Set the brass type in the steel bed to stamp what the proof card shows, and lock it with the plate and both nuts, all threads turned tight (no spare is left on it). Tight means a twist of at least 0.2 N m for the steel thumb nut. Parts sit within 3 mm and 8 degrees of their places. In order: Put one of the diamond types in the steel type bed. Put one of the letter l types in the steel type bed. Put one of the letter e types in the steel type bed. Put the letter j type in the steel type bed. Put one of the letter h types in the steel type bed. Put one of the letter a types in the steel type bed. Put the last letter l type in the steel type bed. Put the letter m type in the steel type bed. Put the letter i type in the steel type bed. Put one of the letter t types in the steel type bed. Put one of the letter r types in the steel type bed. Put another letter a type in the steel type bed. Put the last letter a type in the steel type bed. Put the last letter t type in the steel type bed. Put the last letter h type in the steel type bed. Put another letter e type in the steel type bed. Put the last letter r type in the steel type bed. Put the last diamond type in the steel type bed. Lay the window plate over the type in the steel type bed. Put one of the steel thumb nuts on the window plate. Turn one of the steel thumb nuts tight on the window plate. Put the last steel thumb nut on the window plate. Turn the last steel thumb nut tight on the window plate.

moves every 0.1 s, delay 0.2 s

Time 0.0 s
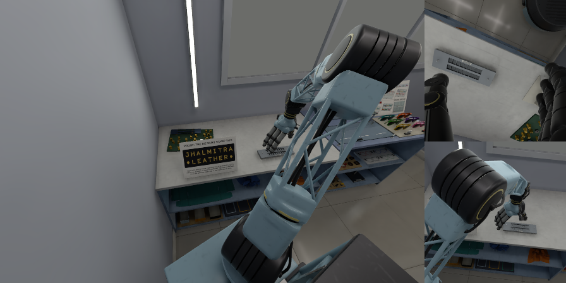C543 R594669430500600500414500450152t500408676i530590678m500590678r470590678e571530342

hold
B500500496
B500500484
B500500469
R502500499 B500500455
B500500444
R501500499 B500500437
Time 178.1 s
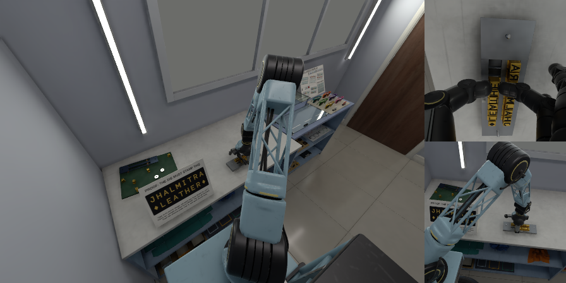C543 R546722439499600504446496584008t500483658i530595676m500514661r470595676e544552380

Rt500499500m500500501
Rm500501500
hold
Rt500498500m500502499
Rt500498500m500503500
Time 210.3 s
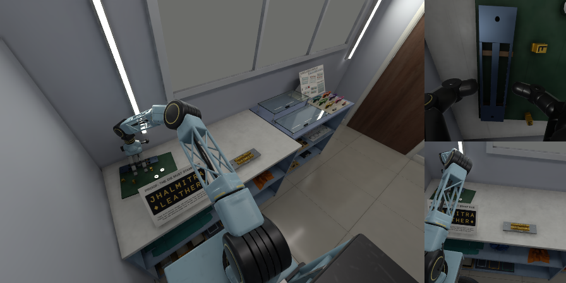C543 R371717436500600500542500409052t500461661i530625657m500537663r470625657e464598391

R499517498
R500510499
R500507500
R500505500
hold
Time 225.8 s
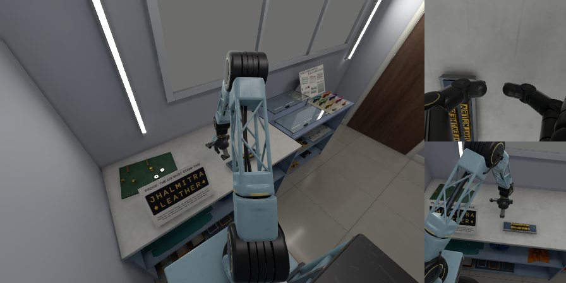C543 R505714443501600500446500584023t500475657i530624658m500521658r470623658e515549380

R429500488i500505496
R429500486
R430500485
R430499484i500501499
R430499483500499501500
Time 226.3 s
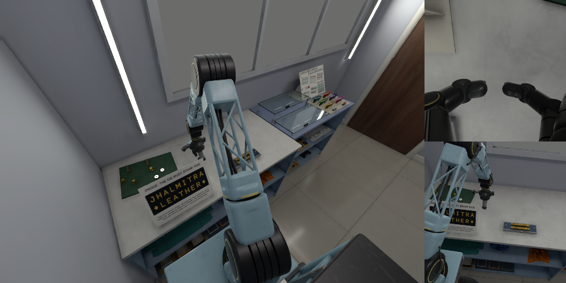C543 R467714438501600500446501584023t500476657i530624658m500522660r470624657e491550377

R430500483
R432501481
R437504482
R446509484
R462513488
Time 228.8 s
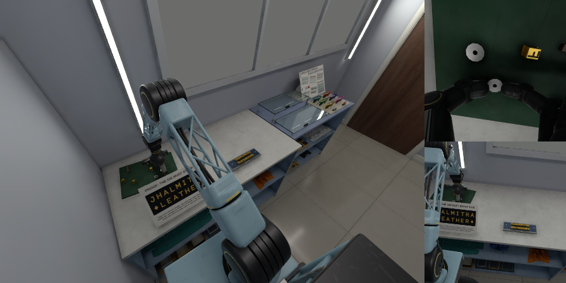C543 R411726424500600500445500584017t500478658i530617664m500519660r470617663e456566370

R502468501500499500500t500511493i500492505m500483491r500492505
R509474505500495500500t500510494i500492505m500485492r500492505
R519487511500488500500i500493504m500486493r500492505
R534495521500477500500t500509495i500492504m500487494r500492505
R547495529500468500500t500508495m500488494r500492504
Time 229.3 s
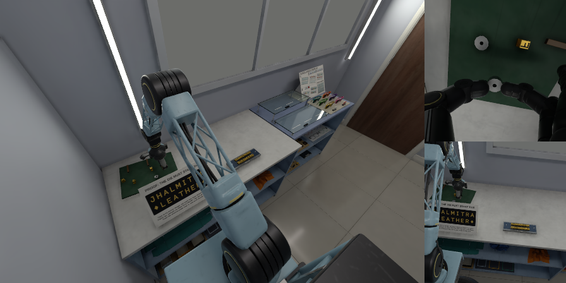C543 R415714427500600500438499578017t500478659i530605671m500519660r470605671e462557368

R555496531499464500500i500494503m500489494
R556498530499463500500t500507496i500495502m500490495r500496502
R557500528500461500500r500497501
R558500526500461500500i500497501m500489495
R559500522500461500500
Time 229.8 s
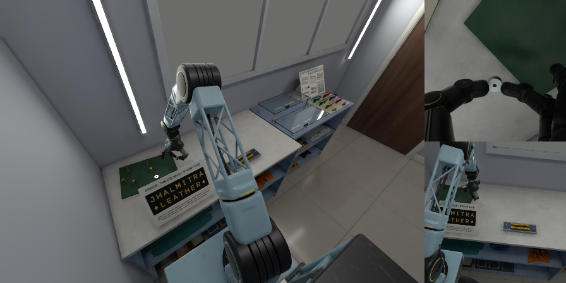C543 R440713440500600500405500531017t500478658i530596675m500519660r470597675e483557379

R558500520500460500500
R556500516500460500500
R555500512500460500500
R555500508500460500500e556504504
R554499504501460500500e556503500
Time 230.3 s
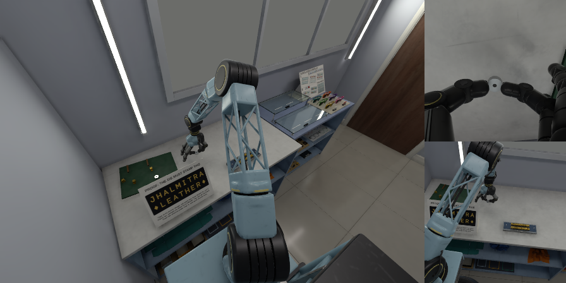C543 R471713450500600500410500457017t500478658i530595676m500519660r470595676e513558387

R553499500501460500500m500490495
R552500494500460500500
R552500489500459500500
R553500484500458500500
R552500477500458499500
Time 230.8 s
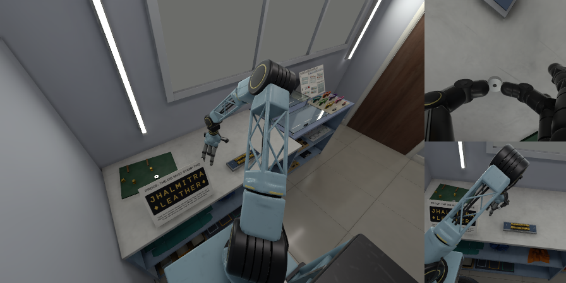C543 R499713449500600500464500407017t500478658i530595676m500519660r470595676e542560386

R549502472500459499500
R542504470500463500500
R534507472500470500500
R521507481500481500500
R510507490499491500500
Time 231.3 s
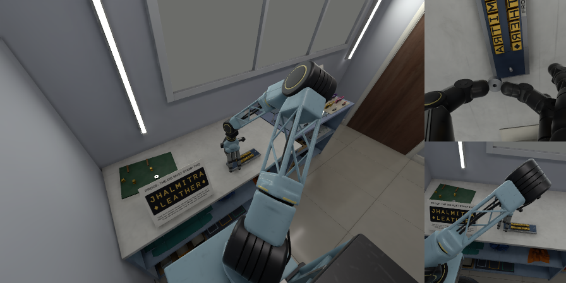C543 R524714436500600501537501407017t500478658i530595676m500519660r470595676e567558376

R503509497
R501511499
R499507500e501506504
Re502503501
hold
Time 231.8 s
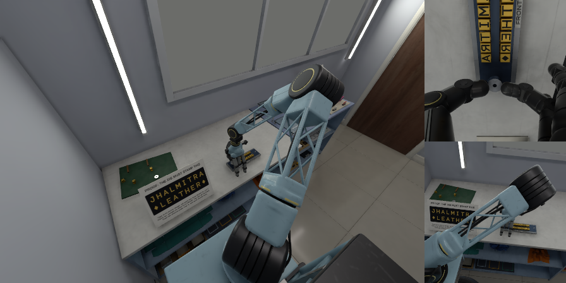C543 R529719431500600500549500413017t500478658i530595676m500519660r470595676e574561374

R500500500
hold
R500500499
R500500498
R499503498
R499505499
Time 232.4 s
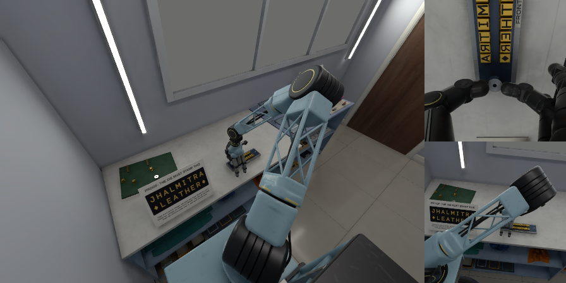C543 R529719431500600500549500413017t500478658i530595676m500519660r470595676e574561374

R500506500
R500505500
R500503500
R500500500t500508495m500489495
hold
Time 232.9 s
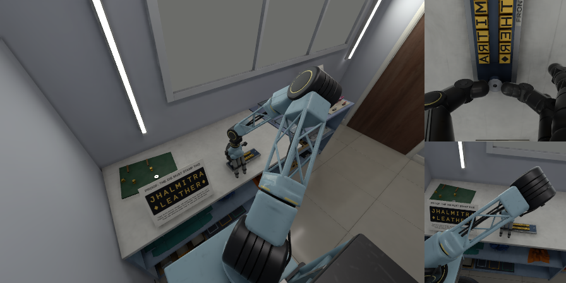C543 R529721431500600500549500413017t500478658i530595676m500519660r470595676e573562375

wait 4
R500500499500505500500t500507496m500491496
R500500498501512500500t500503499m500496499
R500500498501526500500t500501500m500499500
R499500498500540500500
R499501498500546500500
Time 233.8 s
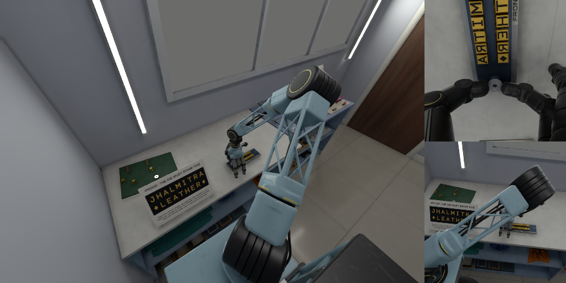C543 R529721431500600500541500409017t500478658i530595676m500519660r470595676e572561375

R499501499501547500500
R499500498501548500500
R499500498500550500500
R499501499500551500500
R499501499500552499500t500503498
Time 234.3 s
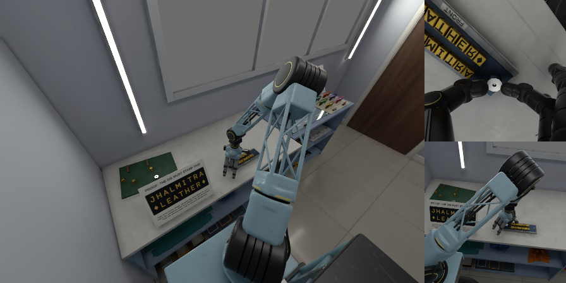C543 R528721431501600502453502412018t500477659i530595676m500518660r470595676e555553377

R499501499500553499500
R499501499500555499500t500504498
R499501499500556499500
R499501499499556499500
R499501499499556500500t500504498
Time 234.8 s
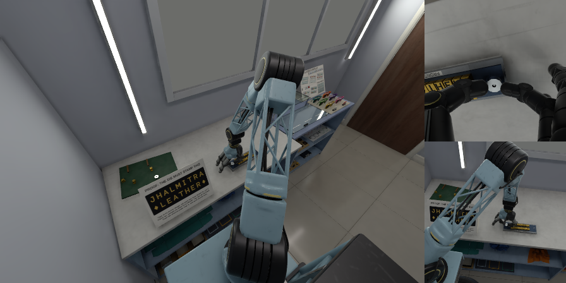C543 R528721431503600501402503481018t500477659i530595676m500518660r470595676e541550379

R500501500501556501500t500505497
R500501500502557502500m500499500
R501501499503557503500
R501501499504553502500t500502498m500501500
R500501499502530501500t500500498m500502500
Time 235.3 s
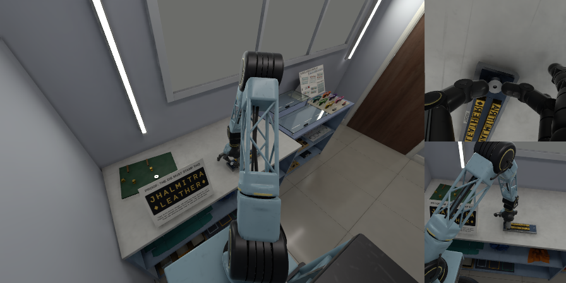C543 R528721431501600499435501576018t500478658i530595676m500520660r470595676e529549380

R500501500500502500500t500499499
R500501500498474499500t500498499
R499500500496454498500t500498500m500501500
R499500500496445497500t500498501i500505497r500505497
R500500501497444496500i500509496r500509496
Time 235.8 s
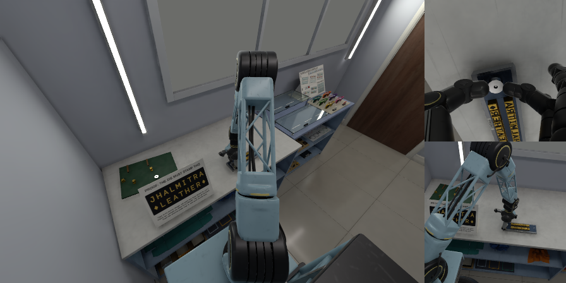C543 R528722431500600502463498593020t500478656i530595676m500522660r470595676e526549380

R500500500498444496500i500518490m500499500r500518490
R499500499499444498500t500499501i500519489r500519489
R500500499500444499500i500517488r500517488
R500499500501445500500i500511492
R499499499500445500500i500506495r500506495
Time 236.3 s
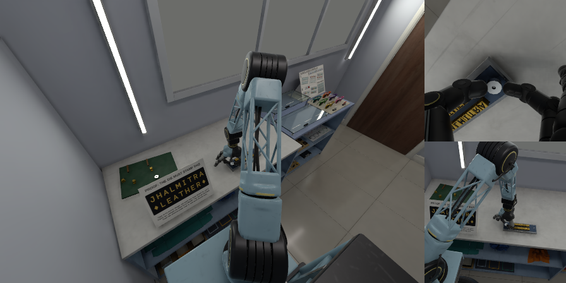C543 R528722431506600499400506504022t500476658i530614666m500522660r470614666e535550380

R500500499500445500500i500504497r500504497
R501500500500446500500
R501500500501448500500
R501500499500452501500
R501500499499455501500i500500499r500501499
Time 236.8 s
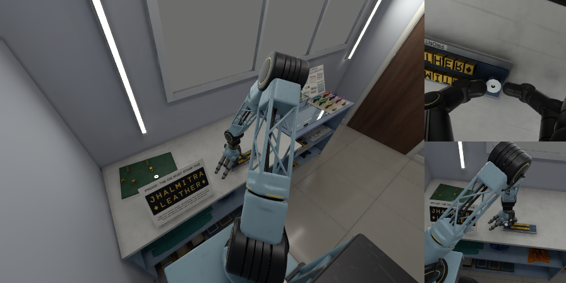C543 R528722430504600504438506422023t500475658i530624658m500521660r470623658e548551378

R501500501499456500500
R501500501498457500500i500502498
R501500501497459499500
R501500501498471500500t500504500i500505496m500497500
R499500500499492501500t500503499i500503497m500496498
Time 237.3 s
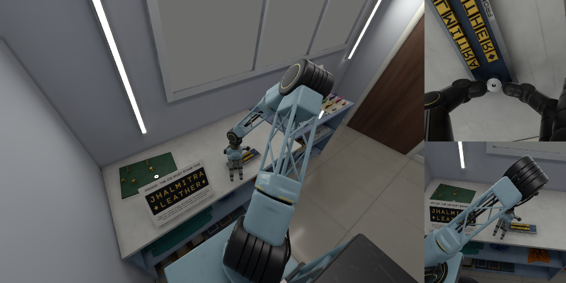C543 R528722430500600504520504402023t500475658i530620661m500521660r470624657e567558376

R499500499501514501500t500508496i500499501m500487494r500495504
R499500499503530501500t500501499i500501499m500498499r500501500
R499500498503539501500t500506497i500497502m500491496r500497503
R499500499502544500500t500510494i500495505m500485492r500492506
R499500499501546500500t500512494i500492506m500484492r500492506
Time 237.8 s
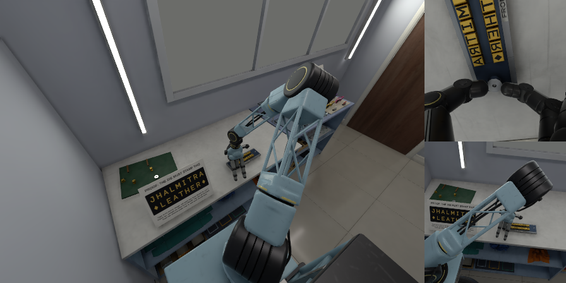C543 R528722431499600504516505401018t500477658i530623658m500518659r470622659e564556376

R499501499500547500500i500493505m500485493r500492506
R499501499500549500500t500510495i500492506m500486494r500492505
R499501499499551499500t500509495i500492505m500488495r500492505
R499501499499553500500t500508496i500492505m500490496r500492505
R500501499500555500500t500507496m500491496r500492505
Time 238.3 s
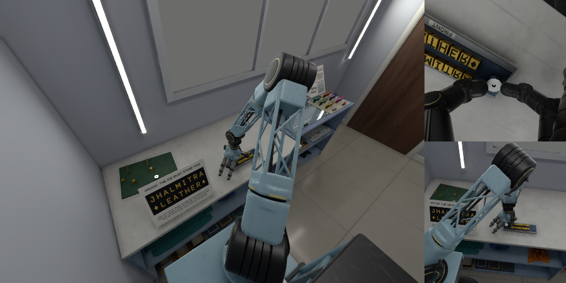C543 R528722431503600505441506420018t500477659i530613667m500518659r470613666e549551378

R500501499500556500500i500493504m500493497r500492505
R500501499499556500500t500506497m500494498r500492504
R501501498499556501500m500495498r500493503
R501502498500556502500t500505497i500497501r500495502
R500502498502556503500r500497502
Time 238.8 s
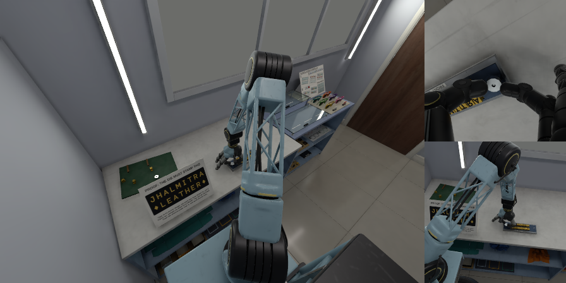C543 R528721431506600500401506509018t500477659i530602673m500518660r470600674e534550380

R500502498503556503500i500497501r500498501
R500502497504556503500t500506497i500496501m500492496
R500502497503548503500t500504498i500498501m500494497
R500501498501522501500t500501500i500501500m500498499r500501500
R499501498499493500500t500499501i500503499m500499500
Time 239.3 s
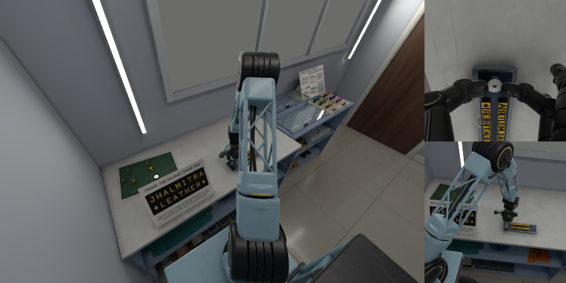C543 R529722431500600502467498594018t500478658i530596676m500519660r470594676e525549380

R499501499497467499500t500498501m500500499
R499501499496451498500t500497500m500501500
R499501500496444496500t500498500
R499500499497443496500
R499500499499444497500
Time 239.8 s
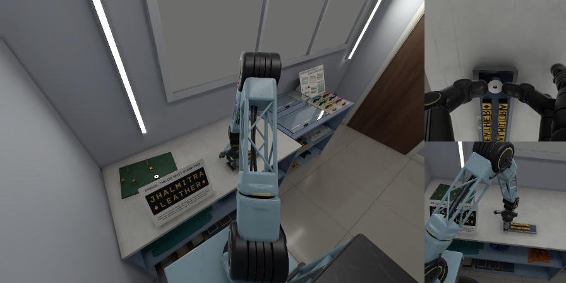C543 R528722431500600499440501580020t500477658i530598675m500520659r470596676e528550380

R500500499500445499500i500510495m500501500r500511494
R500499500500445499500i500516490r500517490
R500499500500444500500i500516490r500520487
R500500499500444500500i500513490r500516489
R501500499501445500500t500501500i500509493r500511492
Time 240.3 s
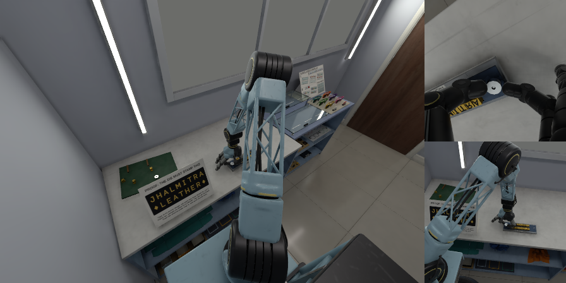C543 R528722431506600501403506477022t500475658i530609669m500521660r470607670e539550379

R501500500501448500500i500507495r500507495
R501500500500450500500
R501500500499452501500
R501500500499454501500
R501500500499457500500
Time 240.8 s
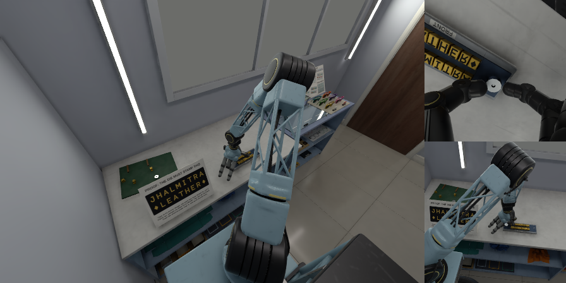C543 R528722430503600505459506409022t500476658i530622659m500521660r470623659e552552378

R500500500498458500500i500501499r500501499
R500500501497460500500
R501500501498473500500i500502498r500502498
hold
Rr500503497
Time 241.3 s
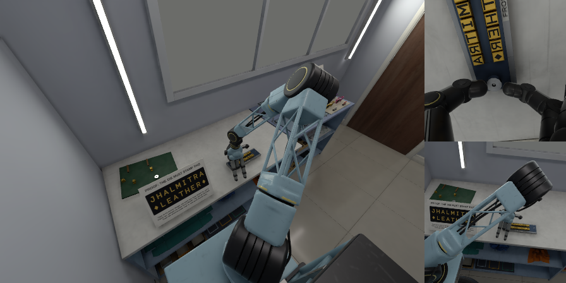C543 R528722431499600502544502410022t500476658i530623658m500521660r470622659e572561375

R500500499500500500500
R501500500r500504497
hold
R500500500500501500500t500501500m500499500r500502498
R500500500500504500500t500501499
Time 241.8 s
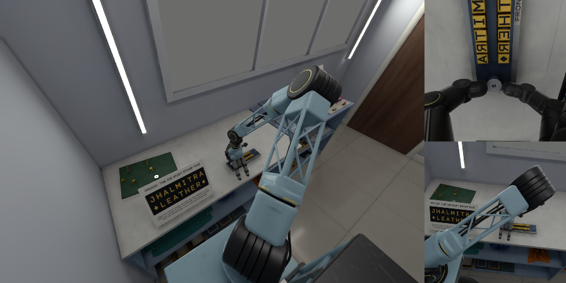C543 R529722431499600501548502412022t500476658i530624657m500521660r470623658e573561375

R500500500500509500500t500506497i500497503m500491496r500496503
R499500499502521500500t500502500i500501500m500498500r500499500
R499500499503534501500t500503498i500499501m500496498r500499501
R499500498503541501500t500508496i500497503m500488494r500496503
R499500499502543500500t500513493i500492506m500481490r500494505
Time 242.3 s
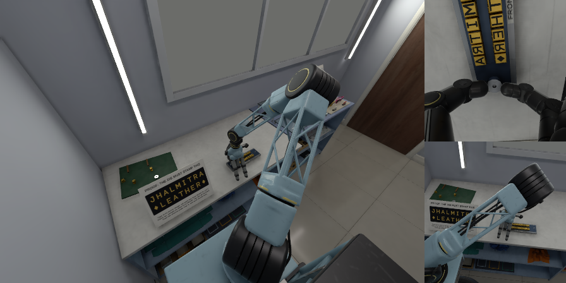C543 R528722431499600503532503405018t500477658i530624658m500518659r470622659e569559375

R499500499501544500500i500490508m500483490r500492506
R499500499500546500500m500482491r500492506
R499500499499549500500t500512494i500492506m500484492r500492505
R499501499499551500500t500511495i500492505m500487494r500492505
R500501499500554500500t500510495i500493504m500489494r500492505
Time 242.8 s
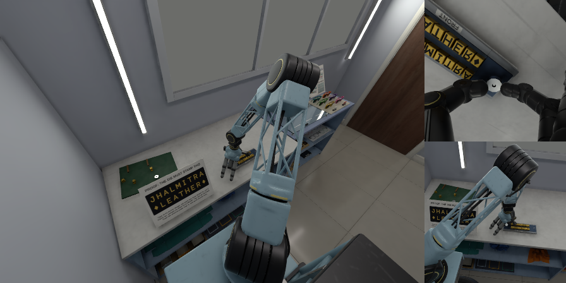C543 R528722431502600506454506412018t500477658i530614666m500518659r470615664e552552377

R500501499500555500500t500509496i500494504m500490496r500493504
R500501499499556500500t500508496i500493504m500492496r500493504
R500501498499556500500t500507496r500493504
R500501498500556501500t500506497i500497501m500493497r500494503
R500501498501556502500i500498501r500494503
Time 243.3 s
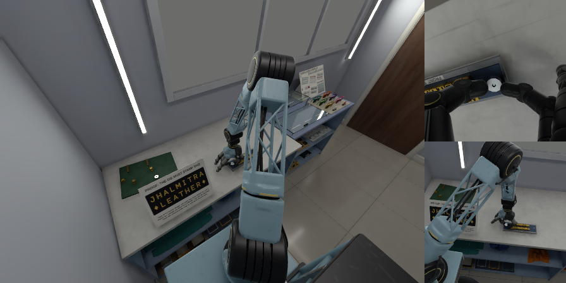C543 R528722431506600501400506492018t500477659i530604672m500518660r470604671e536550380

R500501497502556504500i500497501m500494497r500495503
R500501497503556504500
R500502497504556503500
R499501497503543502500t500503499m500495498
R499501498501516501500t500500501i500502499m500499500r500501499
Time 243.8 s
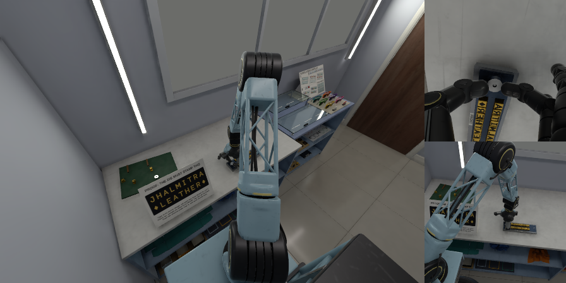C543 R528722431501600500444500583018t500478658i530598675m500519660r470596676e528550380

R499501499499487500500t500499501
R498501499497463499500t500498500m500500499
R499501499496449497500t500497500i500501500m500501500
R499501500496444496500m500501500
R499501500497443496500
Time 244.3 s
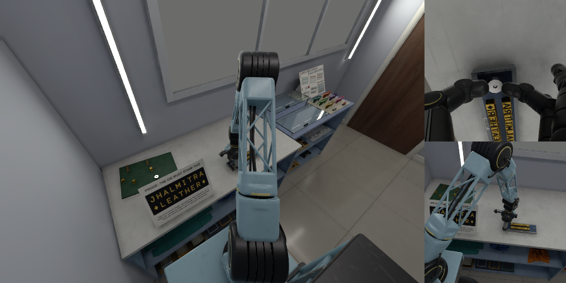C543 R528722431500600501454499589019t500478658i530599674m500520660r470596675e527549380

R499500500499444497500m500501500
R500499499500445499500i500505497r500507497
R500499499500444500500
R501500499500444500500i500512493r500513493
R500500499500445500500t500501500i500515490r500516490
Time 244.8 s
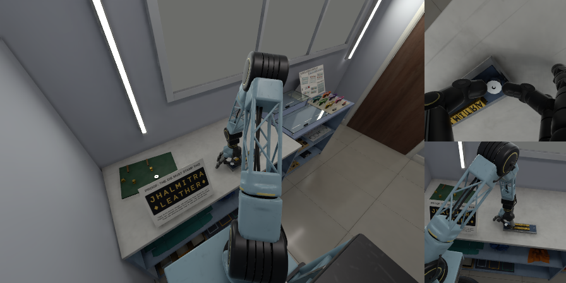C543 R528722431506600500400506494022t500475658i530602673m500521660r470600674e537550380

R500500499501446500500i500515490r500516489
R501500500501448500500i500511491r500512491
R501500500500450500500
R501500500499453500500r500504497
R501500500499455501500
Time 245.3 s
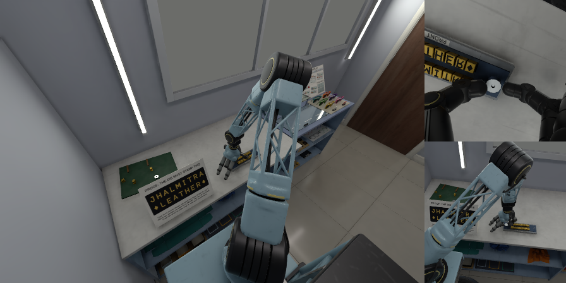C543 R528722431503600506454506412022t500476658i530620661m500521660r470619661e553553377

R501500500499456500500i500502499
R501500501498458500500i500502499r500501499
R500500501497463499500i500502498m500498500r500502498
R501500501498481500500t500502499m500498499
R500500500500503501500t500507496i500498502m500489495r500497502
